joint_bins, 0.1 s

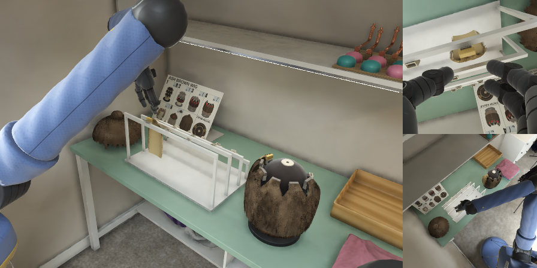R joints -15 135 24 116 -64 24 102, 685 -466 332, 26 -10 -96, 75 65 14, 44, tips 0 -34 176, 15 32 178, -15 32 178. Torso joints 508. Base. Camera -482 -799 850, 88 9 -47, 12 -99 5

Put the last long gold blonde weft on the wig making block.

127 127 128 129 129 126 129 66 128 127 128 128 129 127 128 130 128 128 128 128 128
